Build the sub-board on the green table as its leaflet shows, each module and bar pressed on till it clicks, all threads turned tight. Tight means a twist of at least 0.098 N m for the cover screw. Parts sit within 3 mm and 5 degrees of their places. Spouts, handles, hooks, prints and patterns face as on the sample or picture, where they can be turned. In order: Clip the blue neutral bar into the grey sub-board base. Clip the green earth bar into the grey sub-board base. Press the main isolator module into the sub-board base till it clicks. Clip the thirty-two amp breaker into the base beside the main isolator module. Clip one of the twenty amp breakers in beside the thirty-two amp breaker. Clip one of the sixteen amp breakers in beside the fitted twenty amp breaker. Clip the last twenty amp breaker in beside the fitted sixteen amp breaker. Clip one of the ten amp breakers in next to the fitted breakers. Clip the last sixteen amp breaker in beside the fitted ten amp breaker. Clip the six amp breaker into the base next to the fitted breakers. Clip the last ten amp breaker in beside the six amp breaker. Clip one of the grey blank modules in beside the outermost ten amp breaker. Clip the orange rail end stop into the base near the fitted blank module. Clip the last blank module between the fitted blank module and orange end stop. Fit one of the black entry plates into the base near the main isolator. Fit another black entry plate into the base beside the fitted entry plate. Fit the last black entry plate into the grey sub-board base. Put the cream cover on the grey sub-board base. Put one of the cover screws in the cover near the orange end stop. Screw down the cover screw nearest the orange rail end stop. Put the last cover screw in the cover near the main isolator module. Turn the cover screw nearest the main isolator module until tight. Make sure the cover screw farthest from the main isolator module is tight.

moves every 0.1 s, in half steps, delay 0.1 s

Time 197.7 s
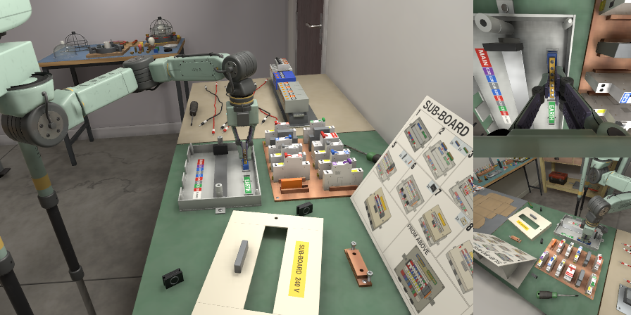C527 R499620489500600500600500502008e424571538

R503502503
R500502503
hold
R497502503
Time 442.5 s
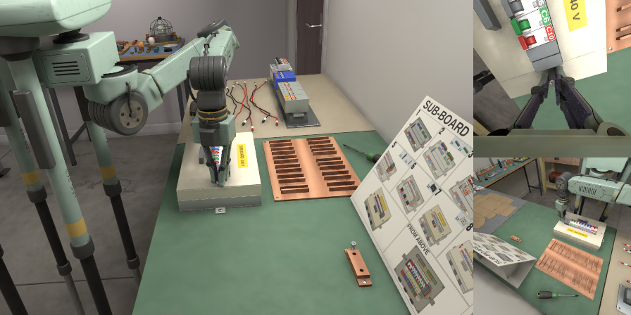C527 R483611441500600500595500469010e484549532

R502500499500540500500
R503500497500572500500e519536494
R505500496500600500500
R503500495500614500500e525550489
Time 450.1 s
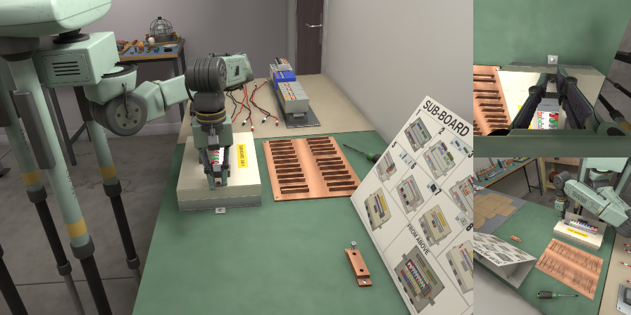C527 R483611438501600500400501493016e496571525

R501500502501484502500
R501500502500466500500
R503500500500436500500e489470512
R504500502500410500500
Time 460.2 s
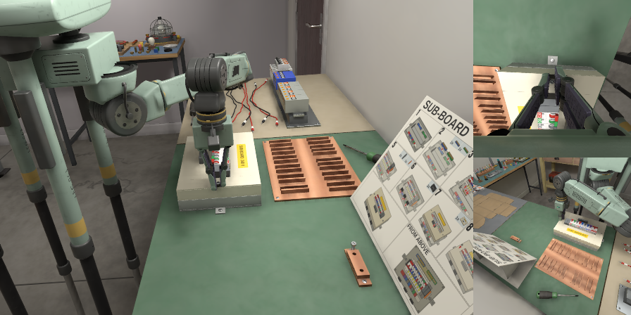C527 R483611438500600499400500493009e495571525

R500500503501500502507e497490503
Re497490503
hold
R502500499500490500500
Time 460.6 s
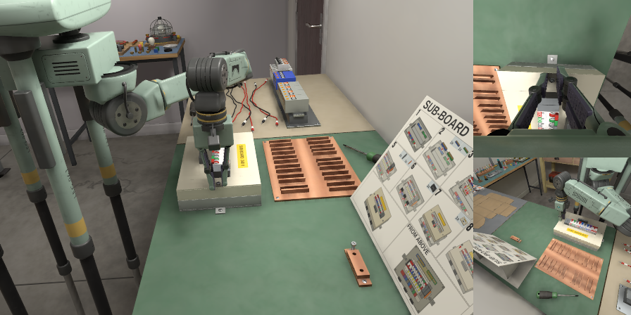C527 R483611438500600500400500493016e495570526

R502500499500476500500
R503500500500450500500
R504500502502422499500e488464513
R505500503502400499500
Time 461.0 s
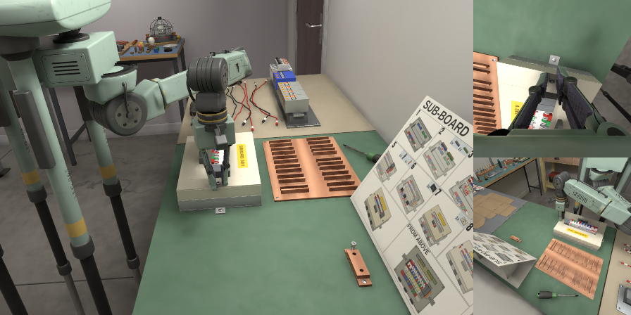C527 R483611438500600500408500460016e494565527

R504500505500394500500e478450514
R504500505500388500500
R502500506500388500500e474448512
R502500506500388500500
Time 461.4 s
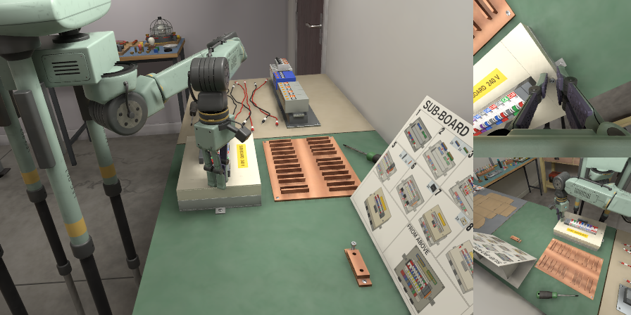C527 R484611439500600500463500407016e489555529

R501498507500386500500e470446511
R500500506500390500500e475460508
R498500507500388500500e484482506
R497500505500390500500e491496508
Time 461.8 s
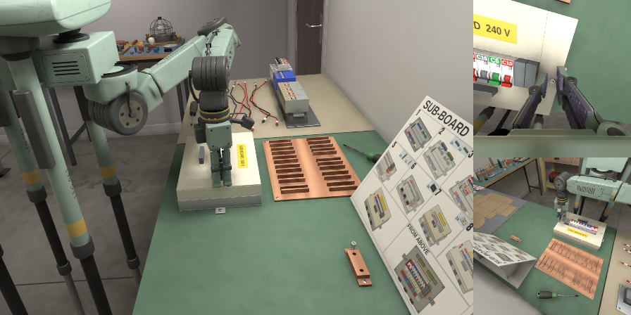C527 R484611440500600500542500409016e484547531

R497500505502388499500e494496505
R495500504502396499500e500506503
R496500501500408500500e501506502
R497500500500428500500
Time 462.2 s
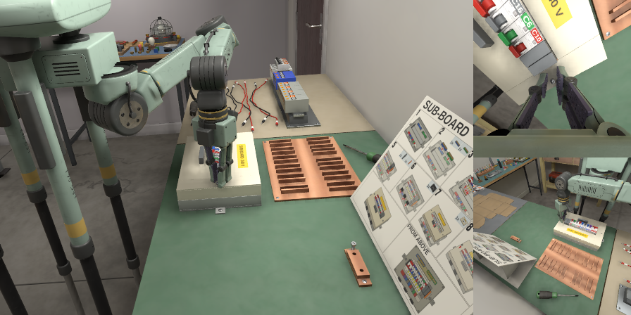C527 R483611441500600500592500462016e484548532

R498500501500452500500
R498500501500474500484
R498500501500490500500
hold
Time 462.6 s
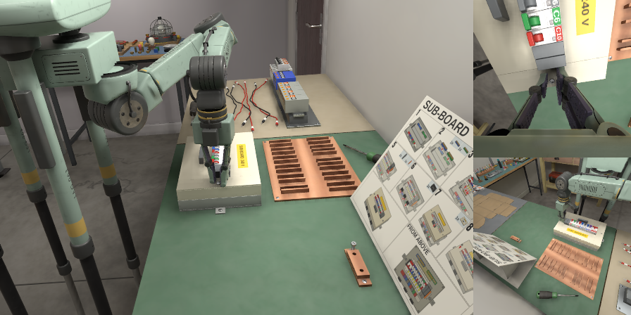C527 R483611441500600500599500485010e483545532

hold
hold
hold
hold
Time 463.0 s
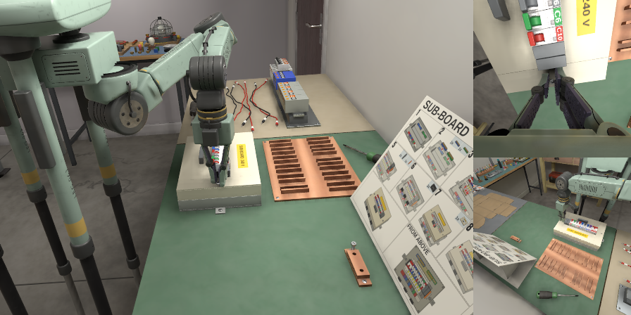C527 R483611441500600500599500485009e483545532

hold
R500500500500508500500
R502500499500524500500
R502500499500550500500
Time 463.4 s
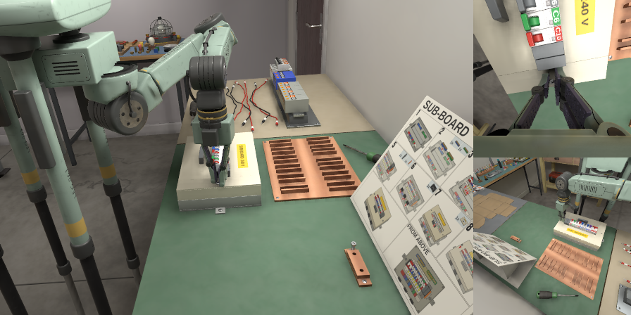C527 R483611441500600500597500477009e483546532

R503500497500578500500e520540499
R505500496498600501500
R503500495498610501500e524552495
R502500496500612500500
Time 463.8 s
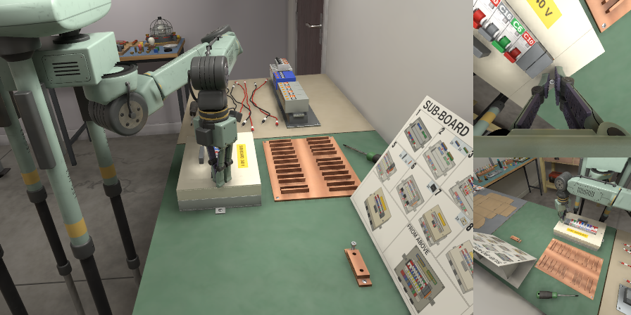C527 R484611441500600500564500423009e488556531

R500500494500612500500e525550486
R500500494500614500500
R499500496498614501500e511524491
R499500496498612501500e503504495
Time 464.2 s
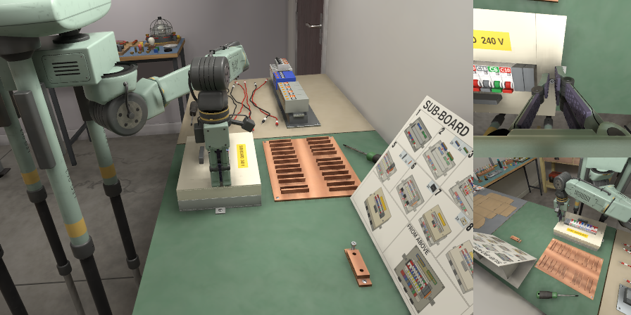C527 R484611439500600500488500401009e492565528

R497500497500610500500e499486496
R496500495500614500500e505498493
R495500497500614500500
R496500498500606500500e517542486
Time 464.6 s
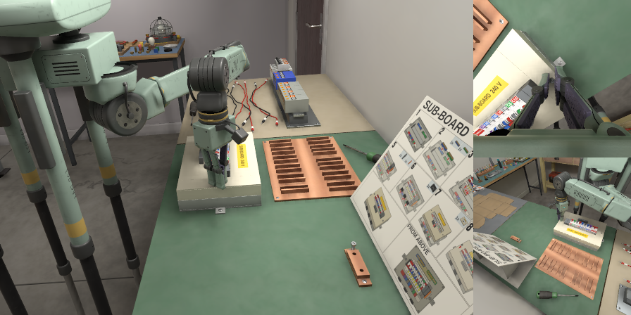C527 R483611438500600500420500440009e494566527

R497500497500592500500e513534491
R497500497500572500500
R497500500500548500500
R498500501500528500500
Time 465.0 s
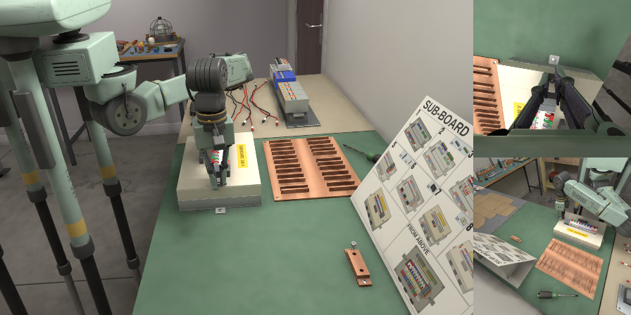C527 R483611438500600500401501488009e496572525

hold
R500500500
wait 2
R500500500500500500510
R500500500500500500507
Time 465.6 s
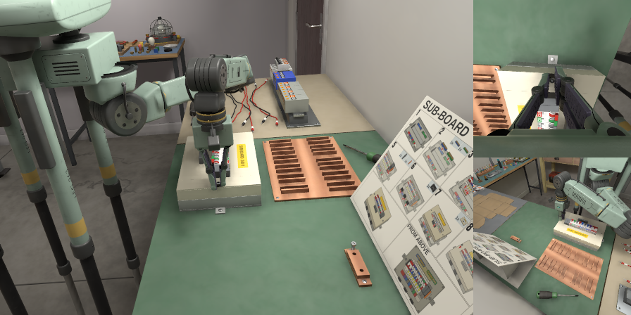C527 R483611438500600500400500493009e496573524

hold
hold
R500500500500492500500
R501500502500476500500
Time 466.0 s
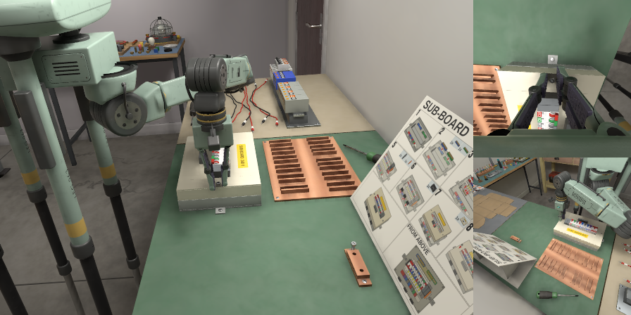C527 R483611438500600500400500492016e496573524

R503500500500450500500e492476509
R504500502500422500500
R505500503500402500500e483458514
R505500503500392500500e481452514
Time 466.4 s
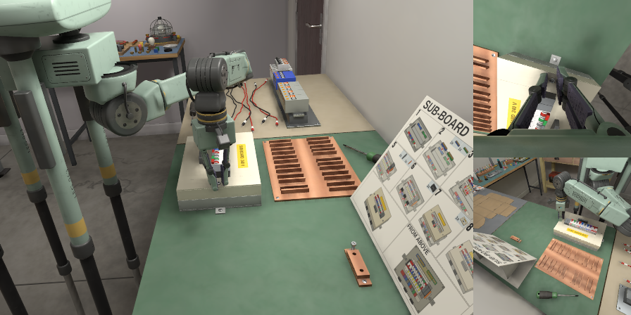C527 R483611438500600500412500452016e494566527

R504500505500388500500
R504500505500388500500e476450515
R502498506500386500500
R502498506500388500500e472446511
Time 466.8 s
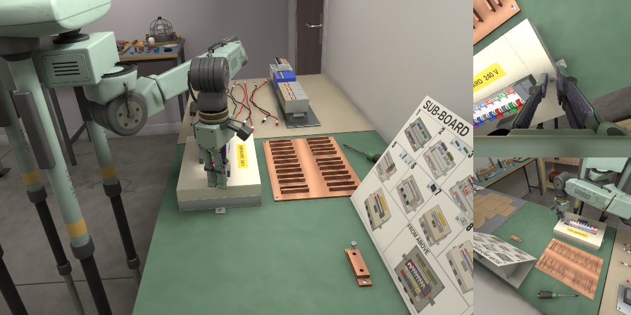C527 R484611439500600500473500404016e489556529

R500500506500388500500
R498500507500390500500
R497500505500390500500e484478506
R495500504500388500500e493494504
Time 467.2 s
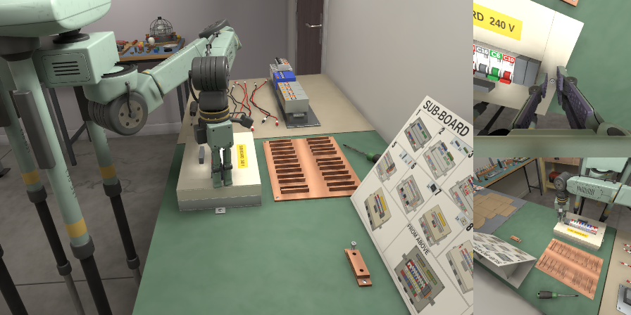C527 R484611441500600500551500414016e484547531

R495500504500396500500e497504505
R495500504500408500500e494496502
R496500501500430500500e503508500
R497502500500450500500e507514499
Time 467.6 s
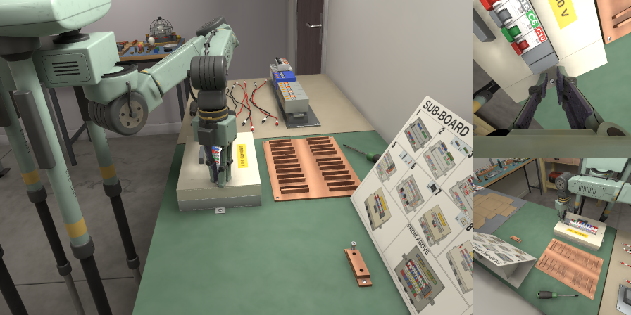C527 R483611441500600500595500468016e484548532

R500502500500474500484
R500500500500490500500
hold
R500500500
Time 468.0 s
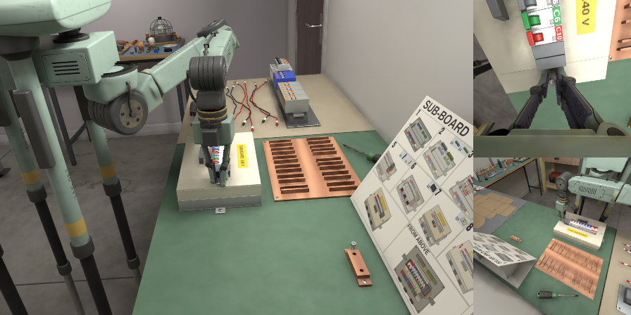C527 R483611441500600500599500484010e484549532

hold
hold
hold
hold
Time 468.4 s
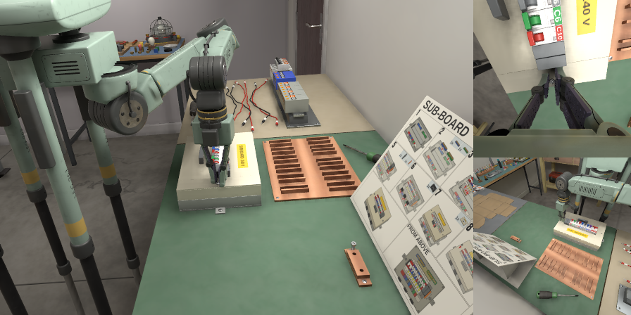C527 R483611441500600500599500484009e484549532

R500500500500508500500
R500500500500524500500
R503500500500550500500
R504500499500578500500
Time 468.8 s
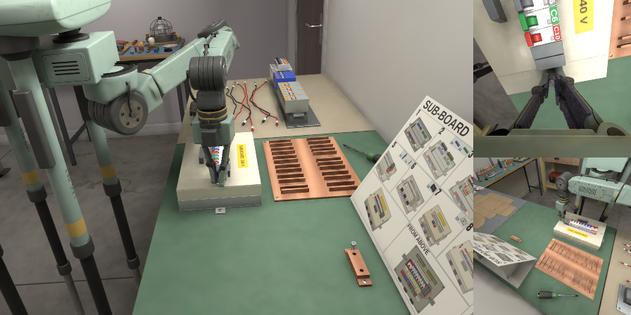C527 R483611441500600500596500473009e486552532

R505500496500600500500e523546490
R503500495500608500500
R502500496500610500500e522548486
R502500496500614500500e521544484
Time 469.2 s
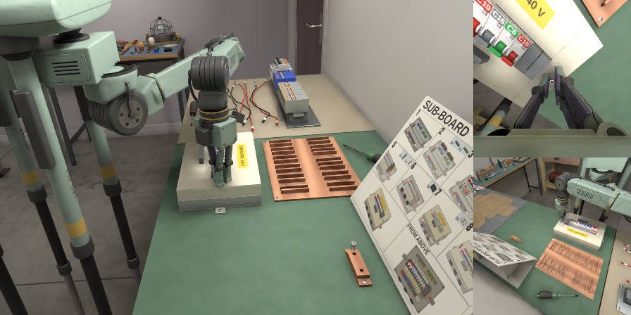C527 R484611441500600500556500417009e491562530

R500500494500612500500e510514494
R499500496500612500500e506502492
R499500496500612500500e502492496
R499500496500612500500e506506495
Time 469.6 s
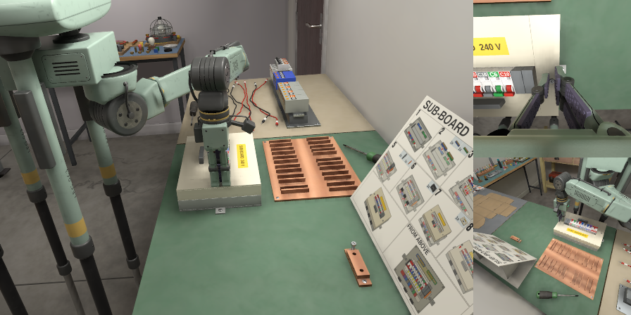C527 R484611439500600500479500402009e492564528

R496500495500614500500e503496497
R495500497500612500500e505502496
R496500498500606500500e508516493
R496500498500592500500
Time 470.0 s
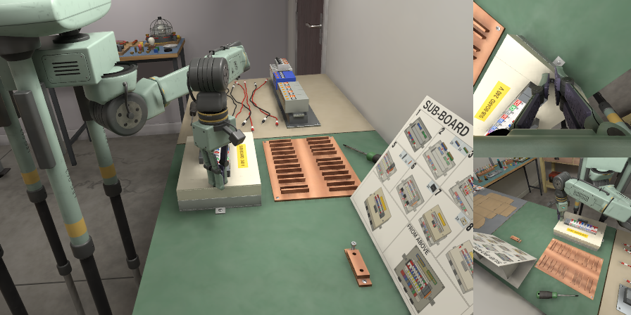C527 R483611438501600500415500447009e494566527

R497500500500574500500
R499500498500550500500
R499500498498526501500e502508496
R500500500500512500500
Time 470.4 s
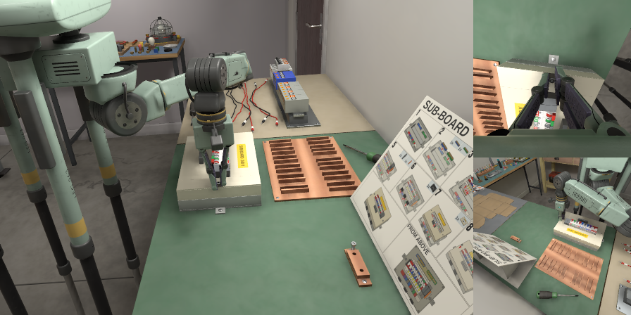C527 R483611438500600500400501490009e496571525

R500500500
hold
hold
R500500500500500500510
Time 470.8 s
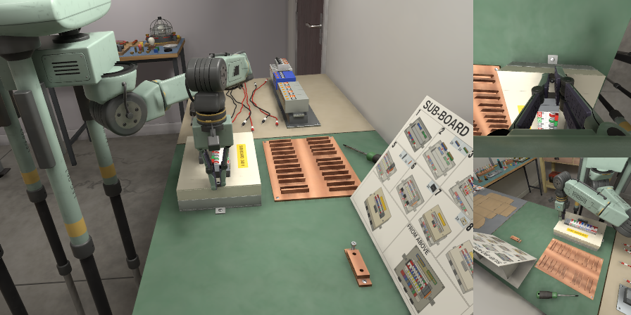C527 R483611438500600500400500493009e495570525

R500500500500500500507
hold
hold
R500500500500492500500
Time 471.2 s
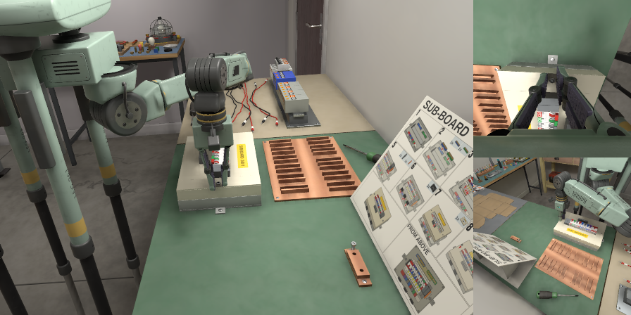C527 R483611438500600500400500493016e495570525

R502500499500480500500
R503500500500464500500
R503500500500448500500e491474508
R503500500500448500500
